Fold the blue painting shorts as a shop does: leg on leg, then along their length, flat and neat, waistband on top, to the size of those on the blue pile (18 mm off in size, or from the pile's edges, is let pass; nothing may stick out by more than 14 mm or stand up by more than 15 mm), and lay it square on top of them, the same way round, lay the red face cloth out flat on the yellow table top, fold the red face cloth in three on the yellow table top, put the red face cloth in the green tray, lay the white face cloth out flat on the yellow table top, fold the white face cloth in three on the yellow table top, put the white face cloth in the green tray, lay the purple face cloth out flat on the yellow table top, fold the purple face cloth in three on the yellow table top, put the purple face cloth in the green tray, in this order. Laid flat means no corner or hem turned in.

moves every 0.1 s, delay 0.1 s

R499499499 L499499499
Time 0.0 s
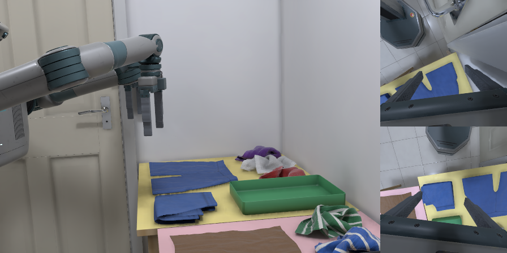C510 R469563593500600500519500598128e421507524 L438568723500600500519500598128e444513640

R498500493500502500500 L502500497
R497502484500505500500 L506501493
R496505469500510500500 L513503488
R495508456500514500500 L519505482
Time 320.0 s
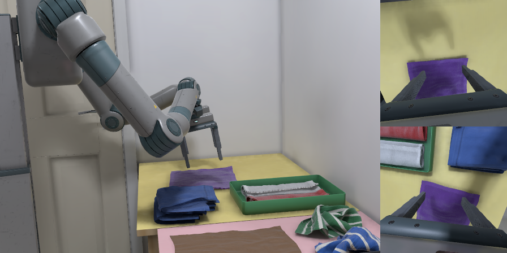C510 R509602637517599502402517491110e477559557 L509602691517598502598483508110e418565702

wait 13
R505499500500501500496 L505500500500500500495
R513500500500501501487 L513500500500500500486
R523501501 L523501500500501501500
R530502501500501502491 L529503500500501501492
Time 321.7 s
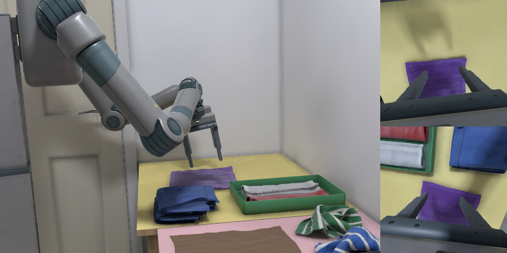C510 R512602637516599501402517492097e477559557 L511602691517599501598483508096e419564702

R533504501500502502500 L533504500500501501500
R532506501500502503491 L532506500500501501491
R529507501500502502500 L529508501500502501500
R527509501500502502492 L527509501500502501491
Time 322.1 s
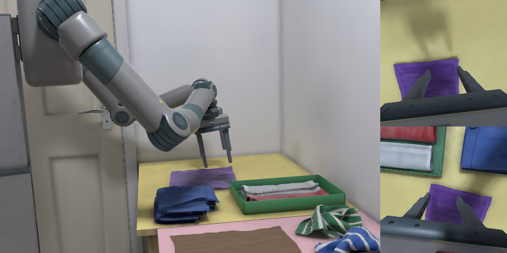C510 R523604637513599501401513494079e482555559 L522604691515599501599485507079e428559700

R524511501500502502500 L524510501500502501500
R522512501500502502491 L522511500500502501491
R519513501500502503500 L520513500
R517514501500502502491 L518514500500501501492
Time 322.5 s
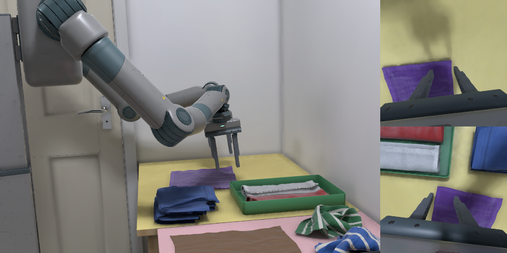C510 R531609637510599500401510496062e485553562 L531608691513599501599487504061e436554698

R515515501500502502500 L514515501500501501500
R511516500500501502492 L511515500500502501491
R508516500500501502500 L507516500500502501500
R505516500500501503494 L505516500500502501494
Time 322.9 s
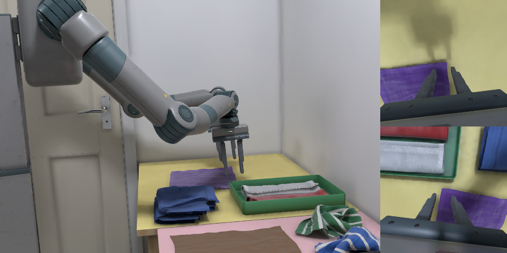C510 R537614637507600500400507498045e486551565 L536614691511599500599489503044e442550696

R503518500500501503500 L503518500500501503500
R501520499500501504497 L501521500500500504500
R500520499500501504500 L500520499500500504500
R499516499500500503500 L498516500500500503500
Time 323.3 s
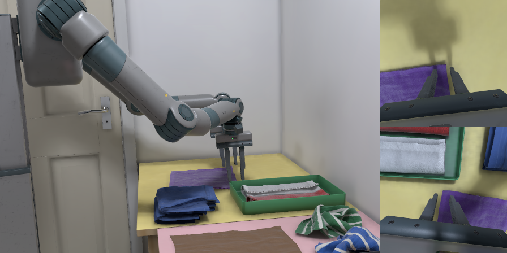C510 R538621637503600500400503499036e486551568 L537621691508600500600492502038e446547694

R499510500500500502500 L498509500
R498504500 L498503500500500501497
hold
hold
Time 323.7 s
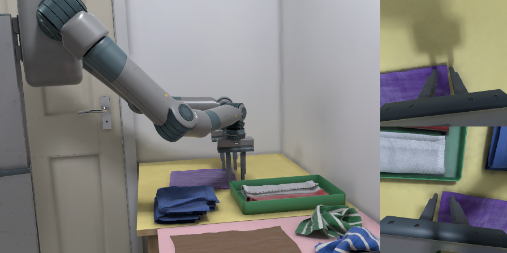C510 R538624637500600500400500499036e486551570 L537625691505600500600495502035e448546692

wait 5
R498498500 L498498499
hold
hold
R499498500
hold
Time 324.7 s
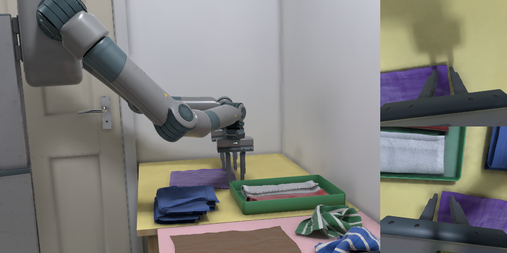C510 R537624637500600500400500499036e486551569 L537624691505600500600495502035e448546692

hold
R499499500
R499500500 L499500500
R499501500
L499501500
R499501499
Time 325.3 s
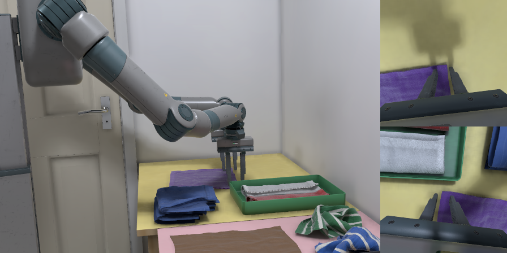C510 R537624638500600500400500499036e486551570 L537625691505600500600495502035e449546692

R499501499 L499501500
R499502499 L499502500
R499502500 L499502500
R499502500 L498502500
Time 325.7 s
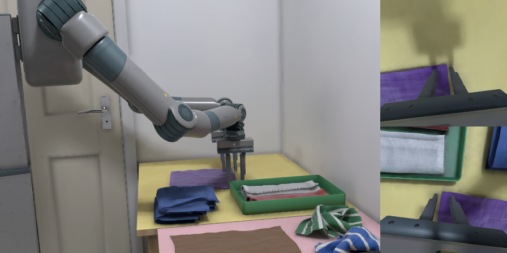C510 R537625637500600500400500499036e486551570 L537625691505600500600495502035e449545692

hold
hold
hold
R499501500500500500495 L498501500500500499495
R498501500 L497501500
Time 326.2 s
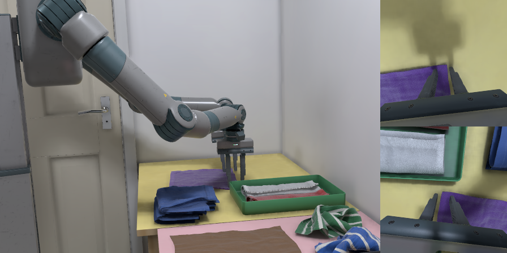C510 R537626637500600500400500499036e486551570 L537626691505600500600495502035e449545692

R497501500500500500495 L496501500500500499493
R496501500 L495502500
R496501500500500500492 L495502500500500500495
R495501499 L494502500
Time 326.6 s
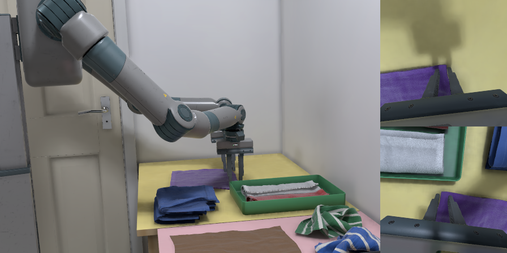C510 R537626638500600500400500499026e486551570 L537626691506600500600494502024e448546692

R495501499500500499495 L494501500500500500495
R495501499 L494502499
R495501499500500500494 L494502499500500500496
R494502499 L494502499
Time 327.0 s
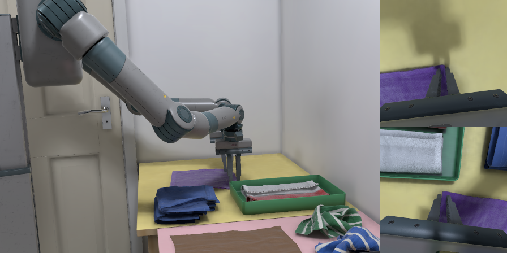C510 R536626638501600500400501499015e485552569 L535626691506600500600494502014e447547693

R495502499500500500497 L494502500500500500494
R495502499 L494502500500500501494
R495502499 L494502501
R494502499 L494502501
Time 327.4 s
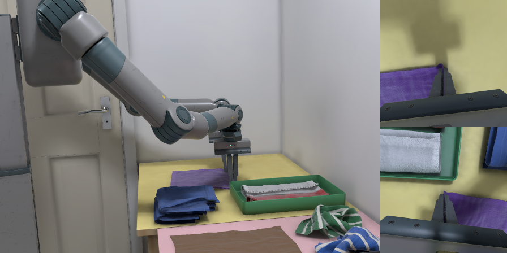C510 R535626638501600500400501499003e484552569 L534626691506600500600494501004e445548693

L494503501
hold
hold
R497502499 L496502501
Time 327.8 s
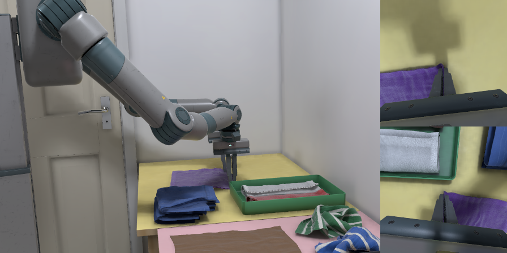C510 R534626638501600500400501499003e484553568 L534626691506600500600494501004e445549693

hold
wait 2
R496498499500500499500 L496498501500500499500
R494493499500500497500 L494494500501500498500
R491487498500500493500 L491488500501500496500
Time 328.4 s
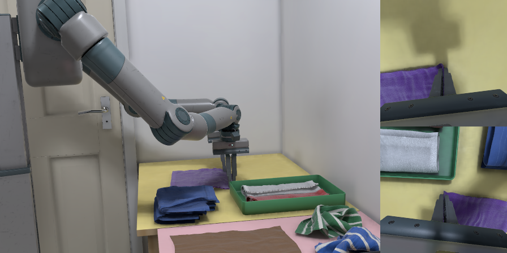C510 R534626638501600500400501499003e484553568 L533625691506600500600494501004e444549694

R489482499500500491500 L489483500501500494500
R487480498500500490500 L486480500500500493500
R485481499500500491500 L484481500500500493500
R482482499500500491500 L482482499500500493500
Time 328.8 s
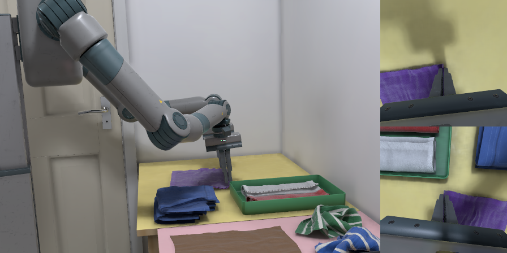C510 R530620637512599500401512499003e481555563 L530620691513599501599487501004e437555697

R480484499500500492500 L482484499500500492500
R479485499500500492500 L480485499500500492500
R478487499500500492500 L478487499500500492500
R477490499500500492500 L478491499500500492500
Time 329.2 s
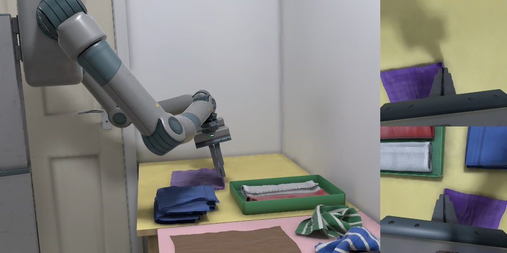C510 R524615637521598500402521499003e478558559 L524615691522598501598478501004e426560700

R478494499500500491500 L478495499500500491500
R477498499500500491500 L478499499500500491500
R477501499500500490500 L477502499500500490500
R476504499500500490500 L477504499500500490500
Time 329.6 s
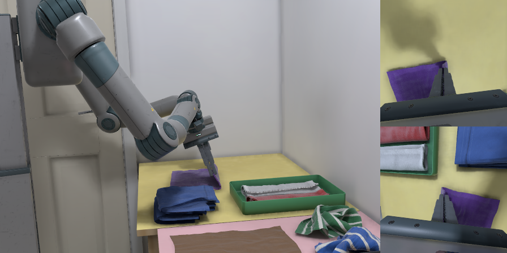C510 R516613637531595500405531499003e473561556 L516613691532595500595468501004e414566703

R477506499500500490500 L477506499501500490500
R478508499501500491500 L479508498501500490500
R480510499501500491500 L481510498501500491500
R482513498500500492500 L483513498500500493500e467508496
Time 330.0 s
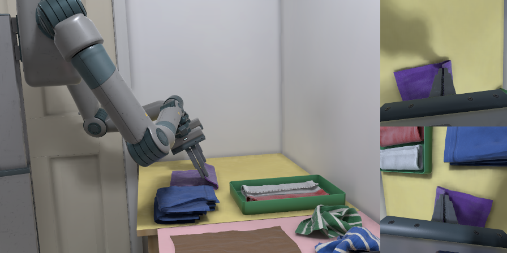C510 R509615637542591500409542499003e467565554 L509616691543590501590457501004e399570704

R484516498500500494500 L484516499500500494500
R487516499500500496500 L487516500500500495500
R490513499500500497500 L491513500
R494508500 L495508500
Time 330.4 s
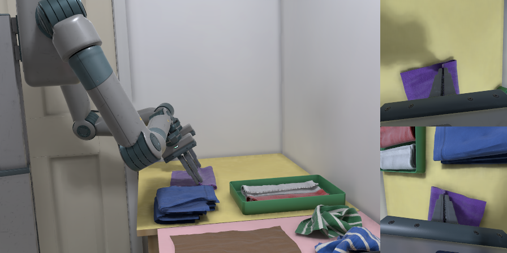C510 R504621637548588500412548499003e462568553 L504621691549587501587451501004e389573703

L497504499500500499500
hold
hold
hold
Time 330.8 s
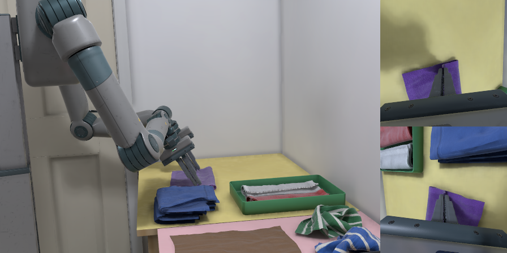C510 R503622637549587500413549499003e461568553 L503623691550587501587450501004e386573703

R496498499 L498498499
R493497499 L497497499
R492497499 L495497499
R492498499 L495498500
hold
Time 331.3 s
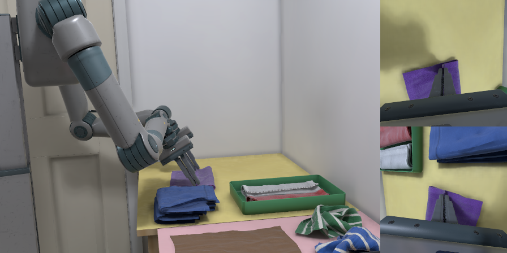C510 R501622637549587500413549499003e460569553 L503622690550587501587450501004e385573703

R497499499500500499509 L498499500500500500508
R499499499501500499500
R499499499501500499508 L499499499500500500515
R498498499501500499500 L498497499
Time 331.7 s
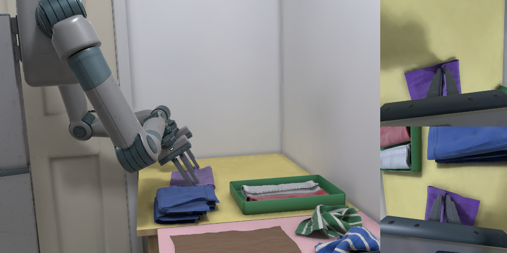C510 R500622637550587500413550499012e459569553 L502622691550587501587450501012e385573704

R497497500500500499506 L497496499500500499506
R495496500 L495495499
R493495500500500500506 L493495500500500500506
R490493499 L491493500
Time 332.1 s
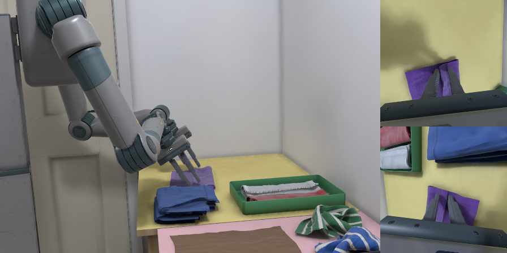C510 R500621637550586501414550499026e459569552 L501621690550586501586450501026e384573704

R488491499500500500507 L488491499500500500508
R486488499 L486488498
R484485499500500501518 L484485498500500500517
R481484499500500504500 L481484499500500504500
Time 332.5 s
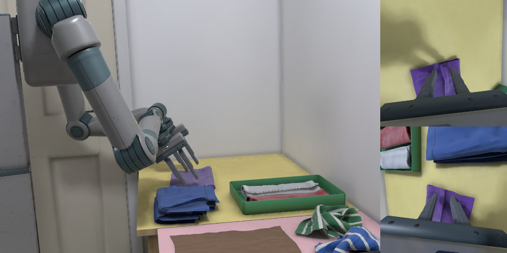C510 R496619637550586501414550499039e458570552 L498619691550587501586450501040e381573705

R479484498500500508517 L477484500500500508518e502498505
R478486498500500511500 L475486500500500511500e507498505
R477489498500500512518 L474488500500500513517e509498505
R476491498499500512500 L474490499500500513500
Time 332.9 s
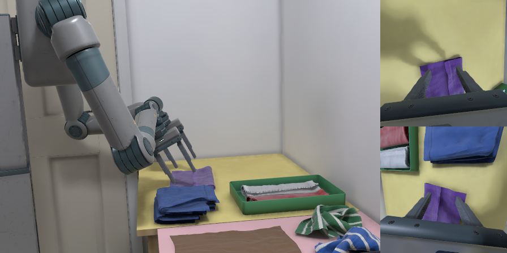C510 R489614637544590501410544499074e456570553 L491614691544590501590456501075e380572707

R476493498499500513517 L474491500500500513517
R476494499499500513500 L474494500499500513500
R477496499500500512500 L475496500499500512500
R484497499500500508500 L482497499499500509500
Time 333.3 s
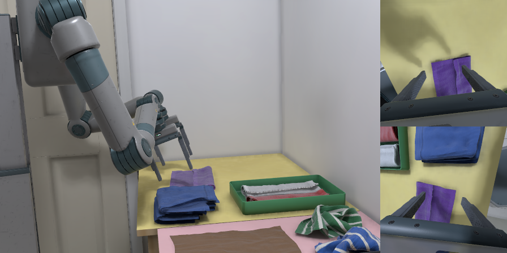C510 R482611637530595501405530499109e455571555 L482611691530595501595470501109e382572709

L490498499500500505500
R497499499
hold
hold
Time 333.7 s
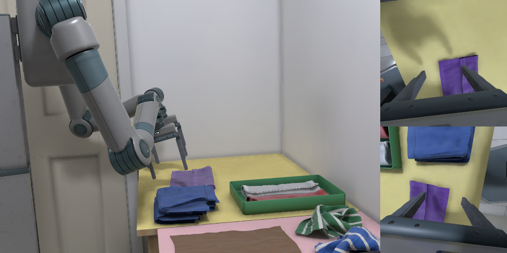C510 R478610637523597501403523499109e454572556 L478610691523597500597477502109e384571710

hold
hold
R500500499 L500500499
hold
hold
L500499499
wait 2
R500503499500500503480 L500503499500500503481
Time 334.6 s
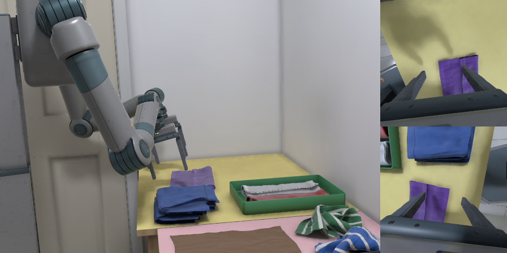C510 R478611637523597501403523499109e454572556 L478611691523597500597477502109e384571709

R501507499500500507460 L501507500500501506460
R502513499499500512460 L502514500500501511460
R502519499499500515460 L502519501500501515470
R501523499499500514500 L502523501500500514500
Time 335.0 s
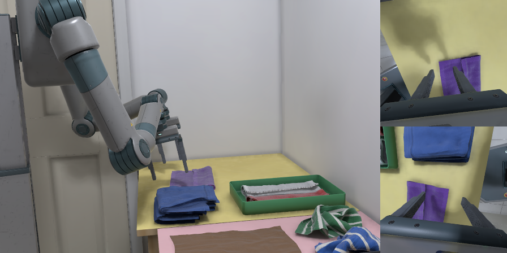C510 R478613637517599500401517499109e454571556 L478613691517599500599483501055e387571709

R500525499500501511500 L500524501500500511496
R499523499500501508460 L498522499499500508500
R498519499500500505466 L498518499500500505500e508501494
R498511499 Le504501495
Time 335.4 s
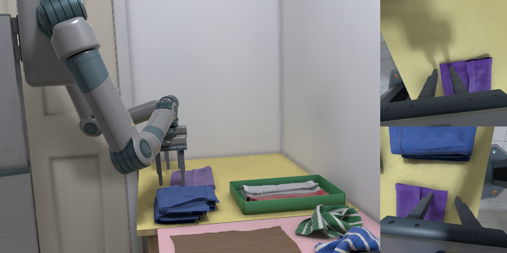C510 R479621637502600500400502500068e454571557 L479621691502600500600498501035e395570708

L499505500
hold
R500500499
hold
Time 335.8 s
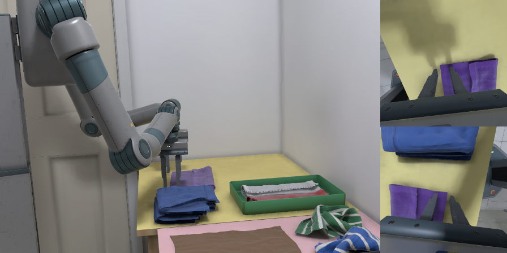C510 R478624636500600500400500499035e454571557 L479624692500600500600500501035e396570707

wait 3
L499500499
R499500500 L499501499
R499501500 L499502499
R499502500 L500502499
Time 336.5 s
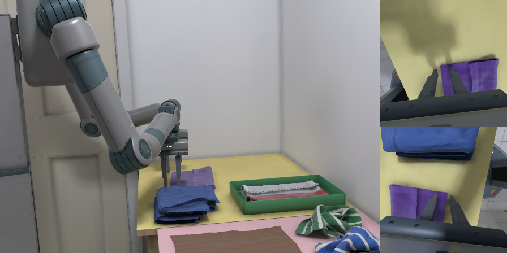C510 R479625636500600500400500499035e454571557 L479625692500600500600500501035e396570707

R499502499 L500502499
R499502499 L500502499
R499502499 L499502499
L499502499
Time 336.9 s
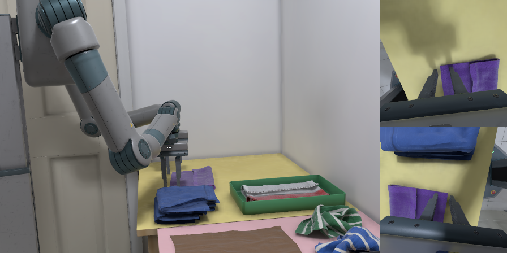C510 R478625636500600499400500499035e454572557 L479626691500600500600500501035e396570706

R500501500 L499502500
hold
R500501500
hold
R500501499500500500495 L500501499500500500496
R501500499
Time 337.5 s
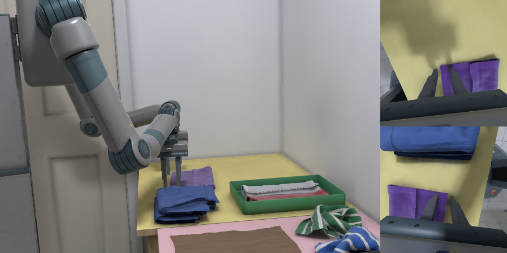C510 R478626636500600500400500499035e454572557 L479626691500600500600500501035e396570706

R502500499500500500492 L502502499500500501492
R503501499 L502501500
R503501499500500501492 L502501500500500501492
R503501500 L502502500
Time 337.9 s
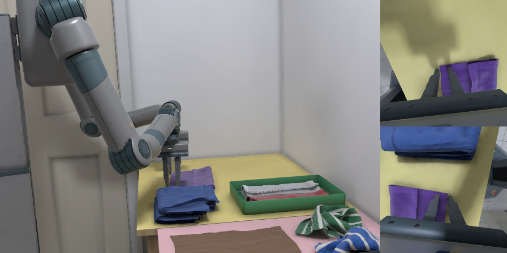C510 R479626636500600500400500499026e454571557 L479626691500600500600500501026e396570706

R503501500500500500497 L502501500500500500496
R503501499 L503501500
R503501499500500500495 L503501500500500500495
R503501499
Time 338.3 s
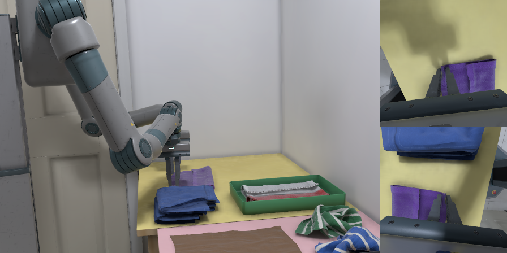C510 R480626637500600500400500499014e455571557 L480626692500600500600500501014e397570706

R503502499500500500497 L503501499500500500497
R503502499 L503501499
R503501499 L503501500
R503501499 L503501500
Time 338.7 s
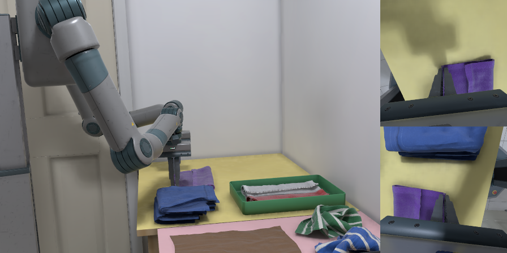C510 R481626637500600500400500499005e455571557 L482626691500600500600500501005e398570706

R503502499 L503501500
R502501499500500500490 L502501500500500500490
hold
R500501498
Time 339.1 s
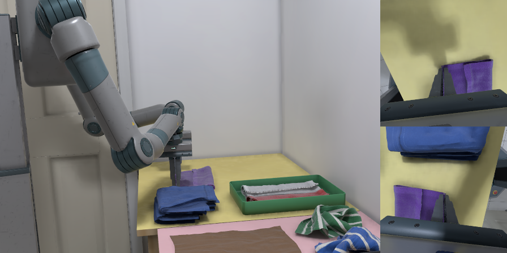C510 R482626637500600500400500499004e456571557 L483626691500600500600500501004e399570706

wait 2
R501498498500501501500 L501497500500500501500
R503493499500501502500 L503493500500500502500
R507487499500501504500 L506487500500500504500
R510482500500500504500 L509482500500500505500
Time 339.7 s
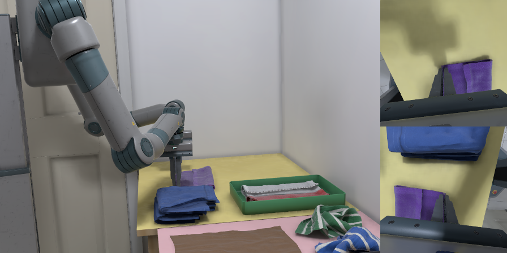C510 R483625637499600500400499500004e456571557 L483625692500600500600500501004e400569706

R513480500500500505500 L513480500500500505500
R515481499499500505500 L515480499500500505500
R517482500499500506500e524488506 L517481499500500506500
R519483500500500506500e531483503 L518483500500500506500
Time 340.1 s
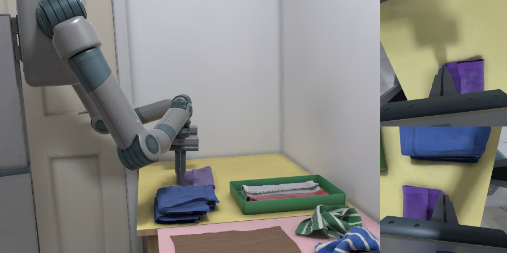C510 R487620637494600500400494500004e461569559 L487619692494600500600506501004e408567706

R521486500500500506500e536480500 L519486501500500506500
R522488500500500506500e536478499 L520489500500500505500
R522492500500500506500e535478500 L520492500500500506500
R522496500500500506500e532477501 L521496500500500506500
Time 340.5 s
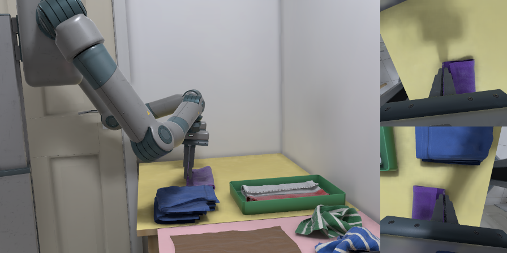C510 R494615637487599500401487500004e472563559 L494615692487599500599513501004e419563704

R522499500500500507500e526481504 L522499500500500506500
R523501500500501507500e520484508 L522501501500500506500
R522502500500500507500 L521502500500500506500
R522504500500500506500 L520504501500500506500
